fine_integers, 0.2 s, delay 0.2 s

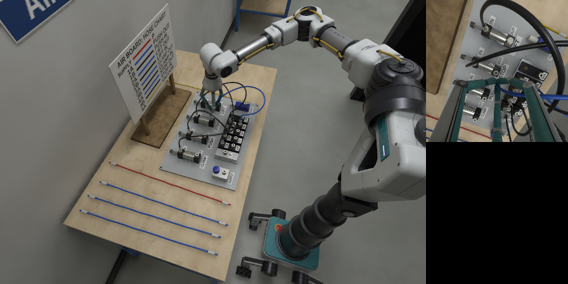R 572 -313 982, 0 0 -100, -99 11 0, 2, tips 0 -7 200, 4 2 199, -8 6 200. Base. Camera 330 417 1841, 18 -53 -83, -95 -31 -1
57169,-31268,98181,-20953,23345,13,195,0,-749,19960,427,203,19918,-793,595,19996,0,0,0

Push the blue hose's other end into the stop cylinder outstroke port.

57175,-31735,96597,-20955,23351,12,0,0,53,19664,-364,-180,19623,262,-130,19593,0,-21,1
